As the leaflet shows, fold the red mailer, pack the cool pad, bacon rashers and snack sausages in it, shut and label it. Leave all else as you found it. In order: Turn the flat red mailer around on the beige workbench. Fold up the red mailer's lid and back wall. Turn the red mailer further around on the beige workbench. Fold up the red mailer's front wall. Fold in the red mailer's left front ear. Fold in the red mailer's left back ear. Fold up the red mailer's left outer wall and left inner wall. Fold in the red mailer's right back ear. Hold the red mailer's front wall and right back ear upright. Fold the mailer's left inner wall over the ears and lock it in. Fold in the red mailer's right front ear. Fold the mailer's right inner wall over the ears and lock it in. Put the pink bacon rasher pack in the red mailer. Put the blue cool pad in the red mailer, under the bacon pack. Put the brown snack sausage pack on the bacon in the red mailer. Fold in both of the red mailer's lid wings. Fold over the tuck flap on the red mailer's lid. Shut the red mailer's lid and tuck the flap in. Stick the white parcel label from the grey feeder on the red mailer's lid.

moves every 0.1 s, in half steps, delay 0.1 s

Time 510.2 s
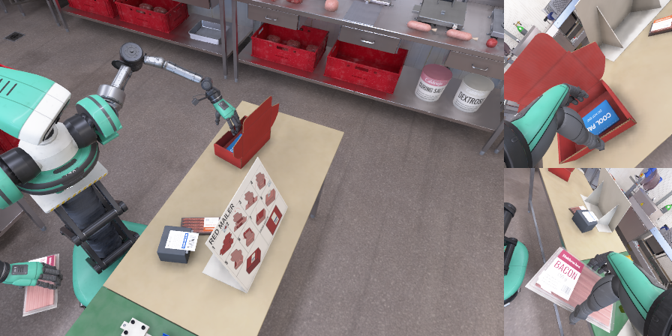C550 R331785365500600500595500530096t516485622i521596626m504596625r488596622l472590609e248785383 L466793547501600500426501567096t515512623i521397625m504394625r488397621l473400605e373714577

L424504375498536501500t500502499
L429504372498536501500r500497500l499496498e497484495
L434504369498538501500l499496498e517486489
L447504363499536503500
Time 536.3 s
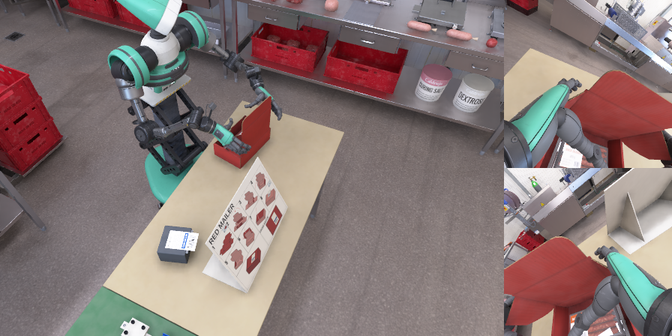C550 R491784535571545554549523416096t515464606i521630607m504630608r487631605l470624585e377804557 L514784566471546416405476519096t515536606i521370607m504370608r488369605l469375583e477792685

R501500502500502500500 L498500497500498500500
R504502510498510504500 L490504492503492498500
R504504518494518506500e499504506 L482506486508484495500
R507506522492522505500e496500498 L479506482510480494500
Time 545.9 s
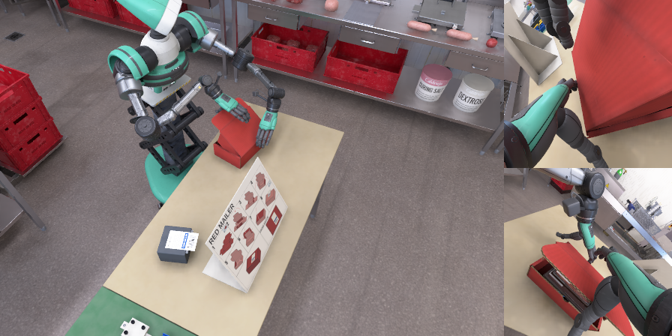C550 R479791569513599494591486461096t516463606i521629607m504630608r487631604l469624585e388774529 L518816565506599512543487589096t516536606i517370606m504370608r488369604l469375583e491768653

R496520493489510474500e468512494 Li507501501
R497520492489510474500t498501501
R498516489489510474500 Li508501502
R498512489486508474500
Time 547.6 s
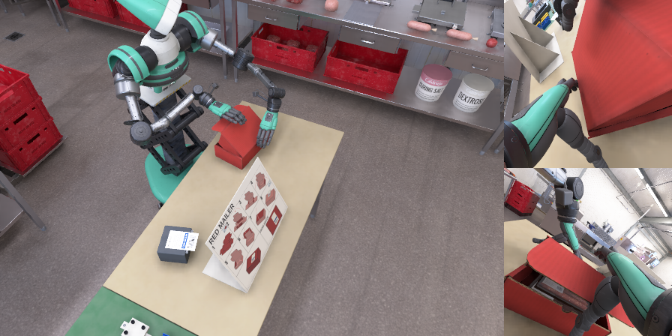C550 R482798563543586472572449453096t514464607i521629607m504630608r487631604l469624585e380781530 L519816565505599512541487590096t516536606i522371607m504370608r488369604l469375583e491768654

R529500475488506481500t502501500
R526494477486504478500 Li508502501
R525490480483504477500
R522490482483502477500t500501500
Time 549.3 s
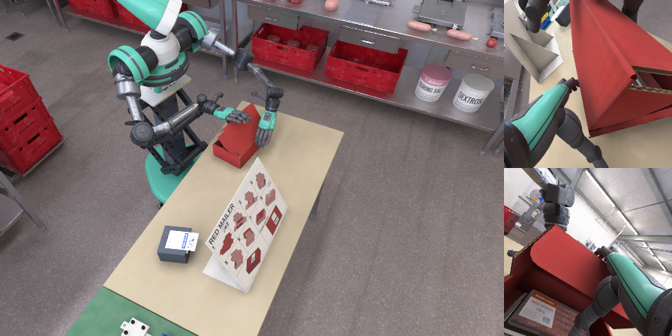C550 R489796558560568459556427461096t515463605i521629607m504630608r487631604l469624585e380782531 L517816566506599512540487591096t516536606i521371607m504370608r488369604l469375583e491769656

Li501500501
Rt497501501i501494506m500495507r498495507l496494507
Rm500492507r499490508l499490511
Ri501485508m499487507r499484508l500492509
Ri502483508m499486506r498483508l500488510
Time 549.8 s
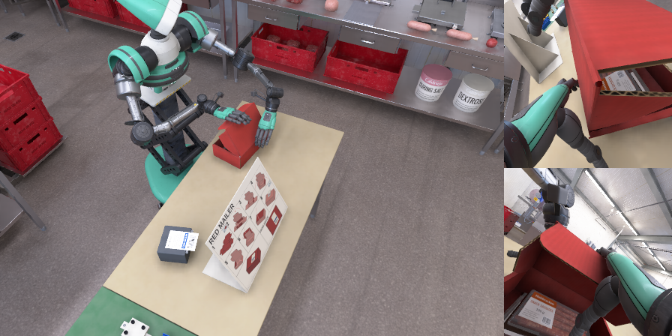C550 R489795558561568459556427462096t513464606i522624613m504624615r486624611l467618591e380782531 L517816566506599512541487590096t516536606i521370607m504370608r488369604l469375583e491769655

Ri504487507m498485505r495482506l495486511
Ri504483505m500483503r496482505l494485510
Ri502482504m500483502r499482503l495485509
Ri500482503m501483501r501483502l496484508 Li503501500
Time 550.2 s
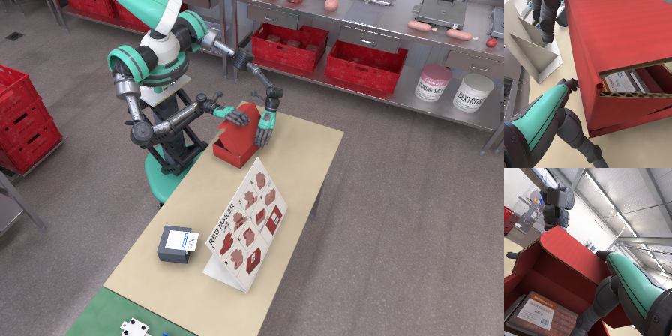C550 R489794559561567458557426464096t513464606i526603621m503604620r482601619l464608600e380782531 L517816566506599512540487591096t516536606i520370607m504370608r488369604l469375583e491769655

Ri498483501m501483499r502483500l496484508
Ri498483500m501483498r502483499l496483507 Li505502501
Ri498483499m500484497r502483498l497483507
Ri499483498m500484496r502484497l497483506 Li506502502
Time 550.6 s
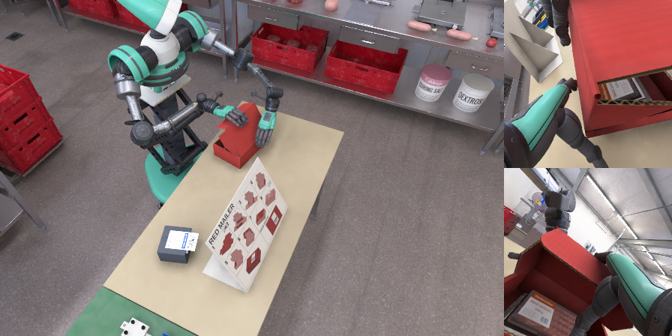C550 R489793559561567458557426465096t513463606i525583623m504583619r484581619l460599605e380782531 L517816566506599512540486591096t516536606i518370606m504370608r488369604l469375583e491769655

Ri499483497m500485495r502484496l499483505 Li507502502
Ri497492502m500492503r503491502l510489504
Rr503493503l510489504 Li507503503
Ri498493502l503485504 Li507503503
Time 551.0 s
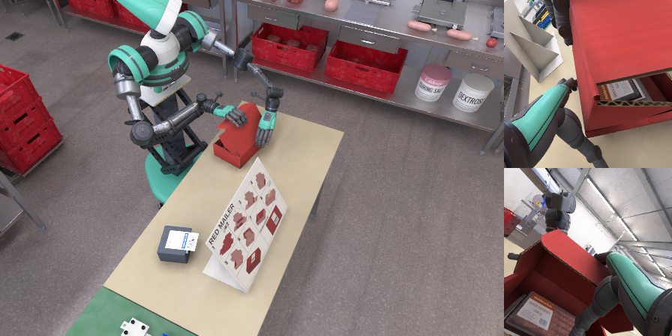C550 R489793559562565457556424467096t514463606i523581624m503579621r485578621l463594607e380782531 L517816566506599513539486591096t516536606i519370606m504370608r488369604l469375583e491769655

Rr502492500l497483504 Li508503503
Rm501493500r501492500 L500502500500504500500
Rm501492501r502492500
hold
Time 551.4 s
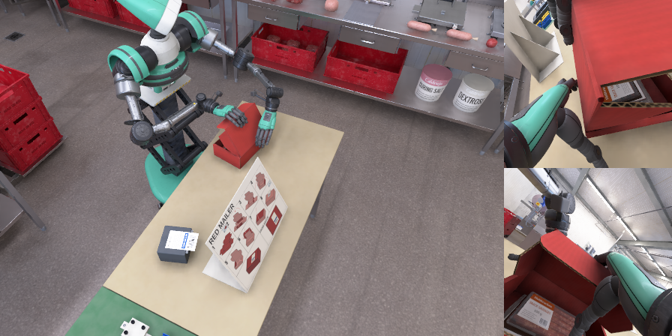C550 R489793559562566458557425467096t514463606i523581625m503579624r486577623l462590609e380781531 L517815566505599512539487591096t516536606i520370607m504370608r488369604l469375583e491769655

Rm500492501r502492500 Li508503502
Rr502492500
hold
Li508503503
hold
Li508504503
Rt500501500i500512500m500514500r500515500l496511495
Ri499507501m500518501r500518500l496508496
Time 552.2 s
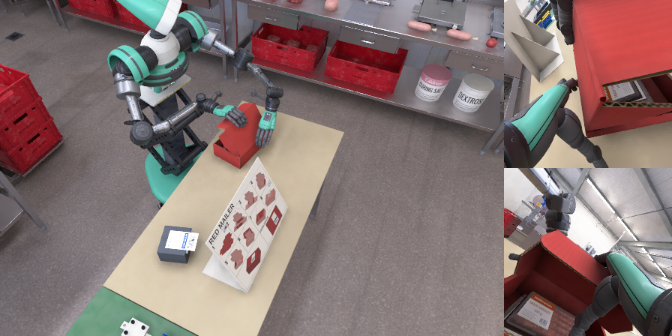C550 R489793560562566458557425467096t515464606i522581625m503578626r488577625l462590609e380781531 L517815566505599512539487591096t516536606i521369607m504370608r488369604l469375583e491769655

Ri499505501m500518501r502518499
Rt500501501i498496502m500518499r501518497l495504496
Ri498492503m500513499r500510499l494503496
Ri498492502m499508499r499505500l493503496
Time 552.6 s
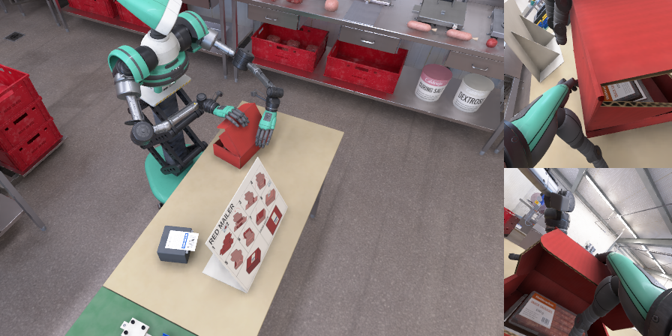C550 R489794559562567458556425464096t515463605i522596625m503602627r489601623l457600603e380782531 L517815566505599512539487591096t516536606i521370607m504370608r488369604l469375583e491769655

Rt500501501i498492503m500502500r499502501l495508494
Ri498492502m500499500l497510493
hold
hold
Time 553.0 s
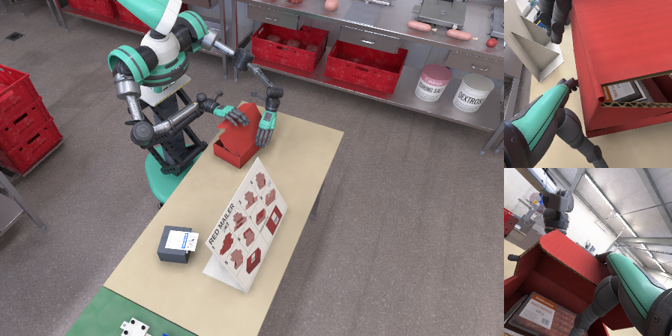C550 R489793559562567459556425463096t515463606i523600625m503606626r488605624l451610595e380782531 L517815566505599512539487591096t516536606i521370607m504370608r488369604l469375583e491769655

R500502496509506511500i498500500m501496499r500497497l519494507e512494500
R494486501516508521500m501490499r500491497l521489511
R492470505522506531500m501490499r500491498l517489509
R488460510526500538500m501489499r499491499l506491505 Li506504502
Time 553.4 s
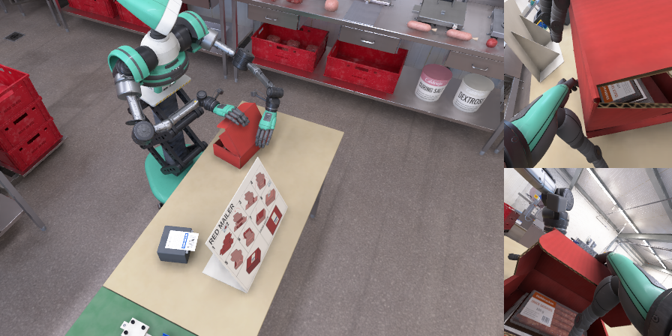C550 R488792560554574461561433457096t515463606i521601625m504599625r488598622l469604602e383780531 L517816565505599512539487591096t516536606i523371607m504370608r488369604l469375583e491769655

R486454511531498542500m500488500r499489500l502495503 Li504503502
R486452511533496545500m500488500r500488500e542466500
R489454509533496548500t500511507i500491501m500498500r500499500l500495503 Li502501501
R493458507531496546500t501523514i500481502m500497500r500503500l500494503
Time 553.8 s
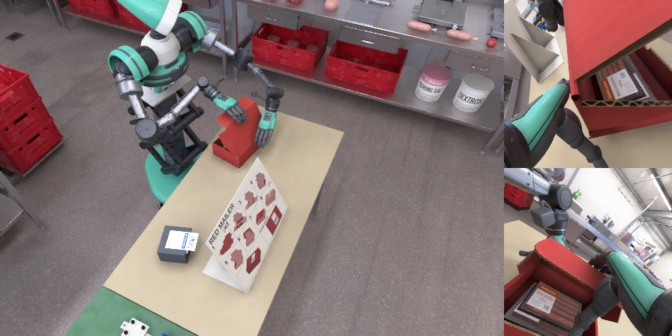C550 R484784562529594480577465447096t515464606i521600625m504585625r487585622l472597606e391774531 L517816566505599512540487591096t516536606i526372608m504370608r488369604l469375583e491769655

R499464503528496541500t501534517i500474501m500493499 Li501501500
R505470497522496536500t501530513i500480500m500491499r500501500l500497501 Li500501500
R510482494518496529500t501528506i500485498m500492499r500497500l500496501 Li499500500
R514492492514496522500t501538502i499470491m500476496r500491500l500491501 Li499499500
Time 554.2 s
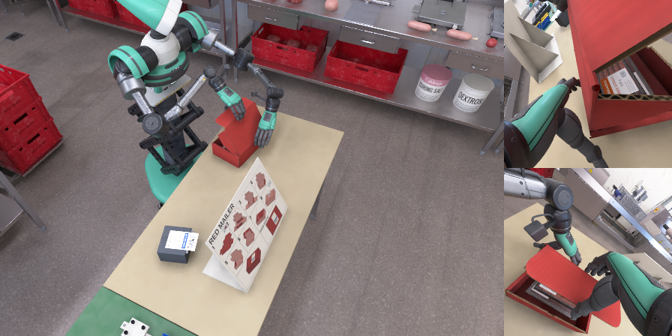C550 R483777563502600499584498446068t516495625i521579627m504579624r487590622l472591609e400769534 L517816566505599512541487590096t516536606i526372608m504370608r488369604l469375583e491769655

R510500494507498512500t501544500i499469490m500476496r500486500l500487500 Li498499500
Ri500471491m501478496r500483500l500484500 Li497499500
R501510497501500502500t501548499i501478494m501482495r500483500l500484500
R502514496i501482495 Li498499500
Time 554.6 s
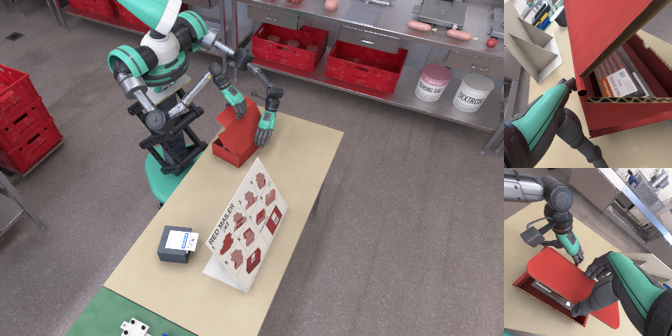C550 R484775563495600503585506447058t516496625i520568624m503571626r487573622l472574609e402767535 L517816566506599512541486590096t516536606i522371608m504370608r488369604l469375583e491769655

Rt501541498
R507520493t501534498i500494498m500498499r500499500l500499500 Li502500500
R507514493t500514501i500512502m500517503r500514501l498515500 Li504501500
R506508494t502482495i500546498m500550499r499546495l494540491
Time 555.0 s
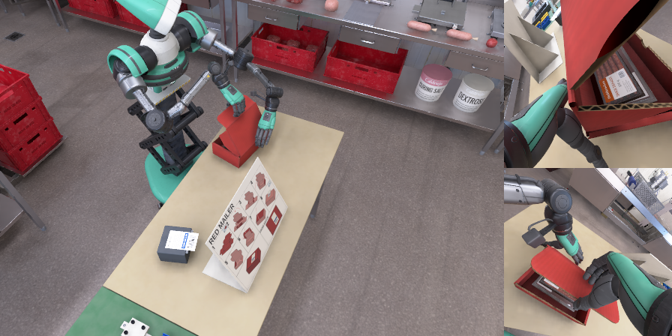C550 R484774563496600504585505447039t516505627i521561622m504558621r487565622l473567610e403767534 L517816566506599512540486591096t516536606i517370607m504370608r488369604l469375583e491769655

R506506494t500461483i501562489m500564491r500556488l494552478 Li505501500
R505502497t498458479i500561481m500553485r501548482l497539478 Li504500500
Rt497473483i500530484m500528487r501525486l501520483
R497494502t499491492i500510493m500511493r500511492l503508491 L502494503
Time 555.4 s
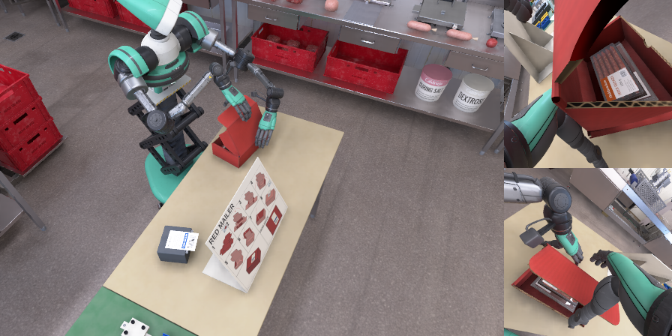C550 R485774562494600504585507447096t515467611i521626610m504624613r487624609l467620590e403767535 L517816566505599512540486590096t516536606i522370607m504370608r488369604l469375583e491769655

Rt500499497 L525470513500502500500
L546442525
L543422539500502500500i499500501
L521416548i498500500
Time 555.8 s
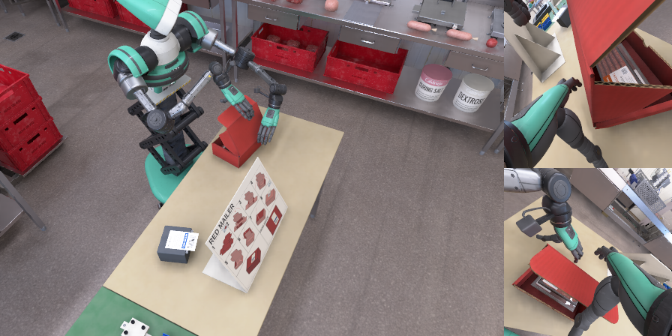C550 R485774562494600504585507447096t515464606i521630607m504630609r487631604l469625583e403767535 L523808569506599512541486590096t516536606i523370607m504370608r488369604l469375583e493764657

L501412554
L486414556
L462428557
L445446551
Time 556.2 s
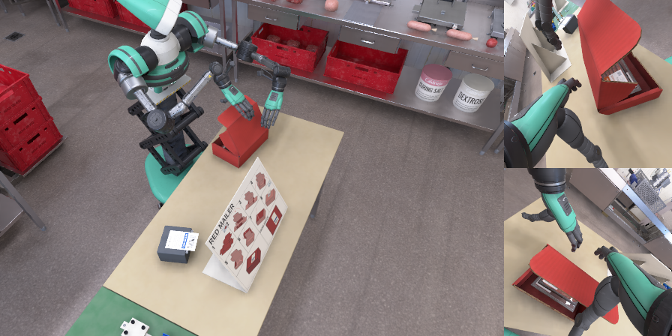C550 R485774562494600504585507447096t515464606i521630607m504630609r487631604l469625583e403767535 L523791580506599512542486590096t516536606i521370607m504370608r488369604l469375583e496761668

L456470532
hold
Le502494503
hold
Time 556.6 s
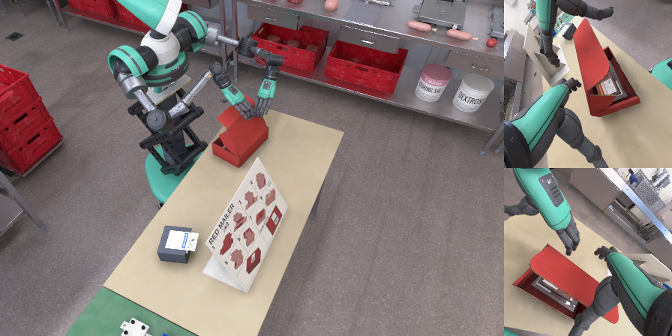C550 R484774562494600504585507447096t515464606i521630607m504630609r487631604l469625583e403767535 L516786586506599512542486590096t516536606i521370607m504370608r488369604l469375583e497761673

hold
L498500501
hold
L498500501
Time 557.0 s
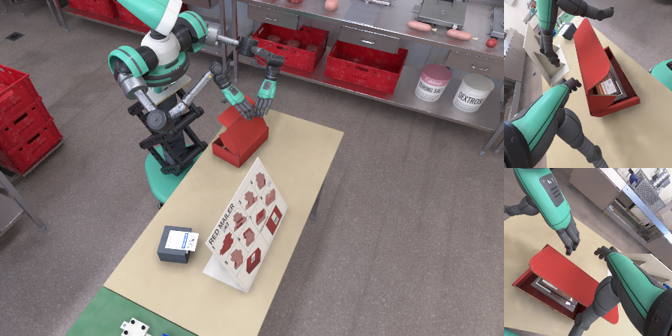C550 R485774562494600504585507447096t515464606i521630607m504630609r487631604l469625583e403767535 L516786586506599513542486590096t516536606i521370607m504370608r488369604l469375583e497761674

R498498501 L498498501
hold
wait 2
R496538505501508502500 L492506505500502500500
R493572507501514502500 L483512511
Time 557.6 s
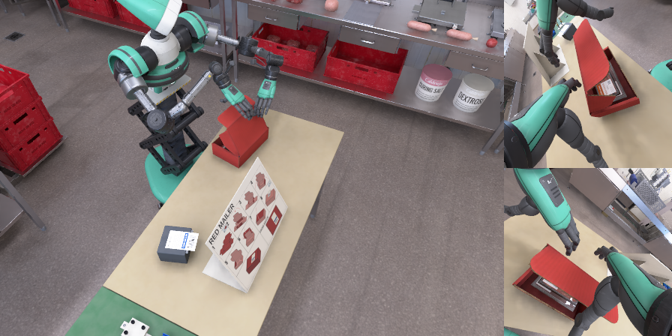C550 R484774563494600504584507447096t515464606i521630607m504630609r487631604l469625583e403768535 L515786586506599513542486590096t516536606i521370607m504370608r488369604l469375583e497761674

R491578508499510498500e474534500 L480514513500502500500
R491558508495504492500 L481512512
R488550507488500484500 L483512511
R488548507484500479500t500500501 L485512510i503501501
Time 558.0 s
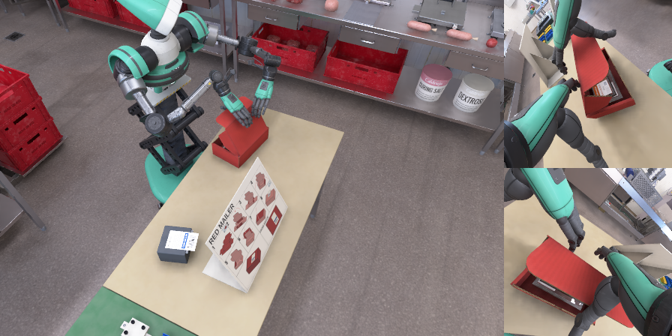C550 R483788564498600502581503442096t515463605i521630607m504630608r487631604l469625583e397775534 L512788588506599512542487590096t516536606i519370606m504370608r488369604l469375583e496763678

R493546504482500476500 L486512508
R502544499481500474500t500501502 L490512506i504501502
R507536493479500471500 L492510505i505501502
R514526489478500469500 L493508504
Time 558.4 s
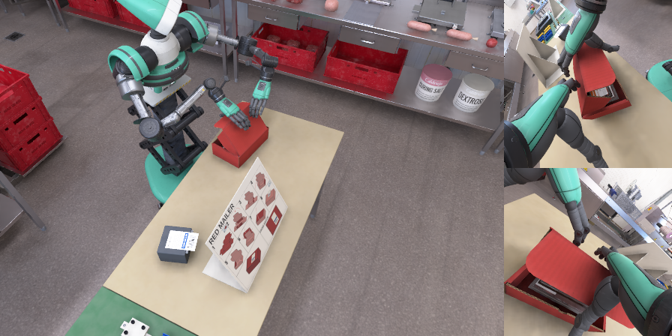C550 R483797564516598489580481443096t515464607i521630607m504630608r487631604l469625583e389780533 L510790590506599512542487590096t516536606i519370606m504370608r488369604l469375583e496764680

R518516487478500469500 L493508504
R519508486478500469500e482504495 L493510504i505502501
R516496488478500469500t501500499 L492512505
R511488491479500471500 L492512505i506502501
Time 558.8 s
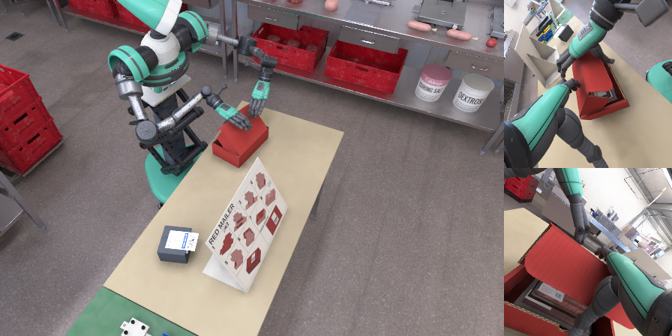C550 R487800561537589474572455448096t515464607i521630607m504630608r487631604l469625583e385781532 L509791591506599511542487590096t516536606i520370606m504370608r488369604l469375583e495765682

R507488496486500481500 L493508504
Rt499501500 Li506502502
hold
hold
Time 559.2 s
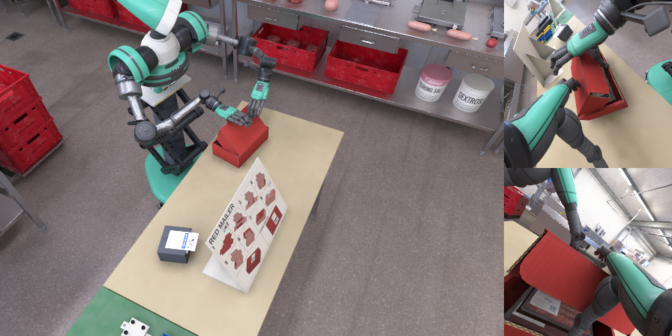C550 R488798560547582466567442453096t516463605i521630607m504630608r487631604l469625583e383782532 L508792591505599511542487590096t516536606i520370606m504370608r488369604l469375583e495765683

Li506503503
R501498497499500498500 L490508506
R497496499496500493500 L478516514502502499500
R496494500494498490500t499502502 L470520516
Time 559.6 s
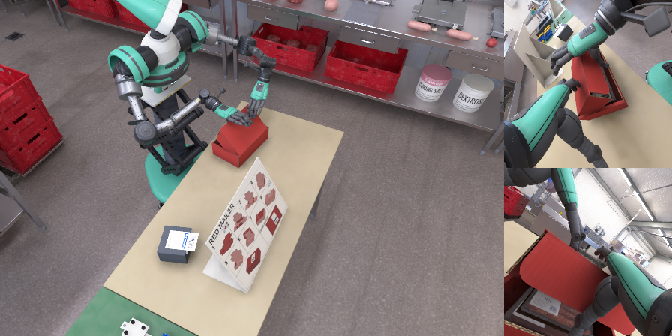C550 R488798560548581466566441453096t515463605i521630607m504630608r487631604l469625583e383782532 L507793592505599512542487590096t516536606i521370607m504370608r488369604l469375583e495766684

R497492502493500488500 L470520516
R498494501494500490500 L474520514
R500496500496500493500 L478524514
R499496498496500498500 L480526513503502501500
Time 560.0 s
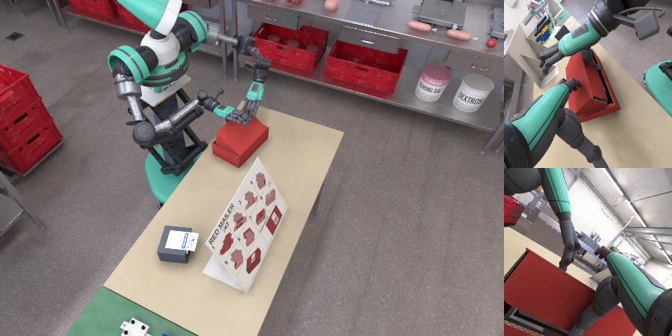C550 R487797561554575463562434457096t515464606i521630607m504630608r487631604l469625583e381783532 L501797595506599511541488590096t516536606i522370607m504370608r488369604l469375583e493768689

R499496498 L479530511i504503501
R497496499500502500500 L482532509
R492496503503502505500t500502501 L485532507
R484496508505500508500 L489530505i504503503
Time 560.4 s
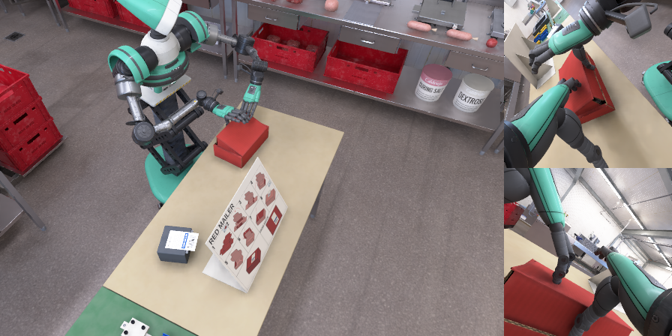C550 R486797562555575462561433457096t515464606i521630607m504630608r487631604l469625583e381783532 L498802597505599511541488590096t516536606i522370606m504370608r488369604l469375583e492770692

R474492511507500512500e499494494 L492528503
R466484514509500511500t500499500e497492492 L494526501
R464474518509500511500e499492494 L496524500i501502501
R466464517507500512500t500498499 L494522499i500501501
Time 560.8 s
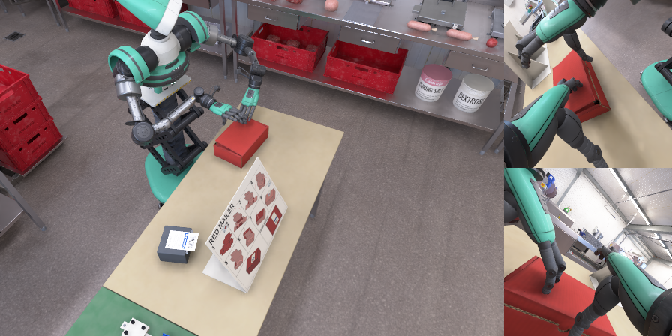C550 R481794564549580466566440454096t515465607i521630607m504630608r487631604l469625583e380782531 L496808597505599512542487590096t516536606i524372608m503370608r488369604l469375583e491771693

R468454513508502514500 L496520498i499500500m501499500
R478460509507502512500 L497516499502500499500i498499500
R489478505 Li497498499
hold
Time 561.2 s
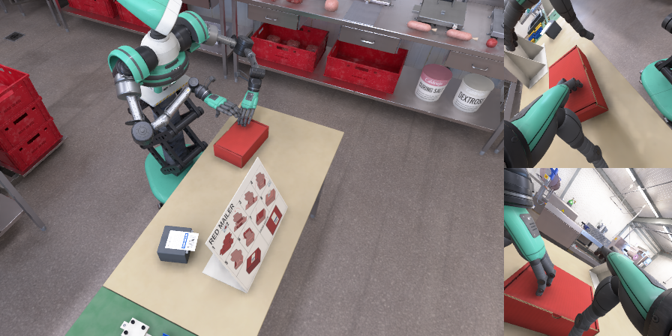C550 R475787567542586470570448450096t515463606i521630607m504630608r487631604l469625583e382781531 L496811597505599512542487590096t516536606i523372609m503370608r488369604l469375583e490772693

Li499499499m501500501
hold
Li500500499
hold
R502500499 Lm502500501
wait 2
